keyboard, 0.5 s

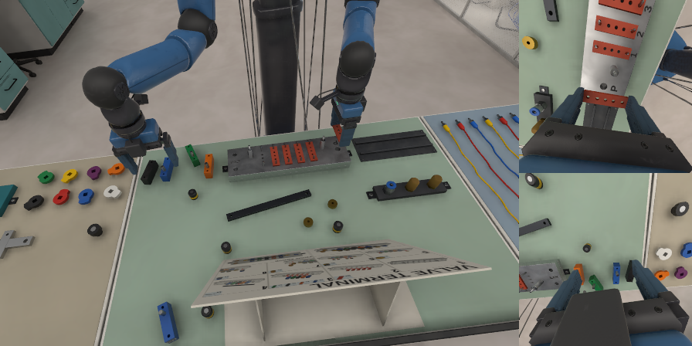R -302 498 414, 0 100 0, -98 0 -19, 94. L 194 558 551, 1 100 0, -12 0 99, 75. Base. Camera 659, -6 80 60, 100 7 0

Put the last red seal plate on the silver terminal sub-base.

L> a133 r26 s16 e1 x11
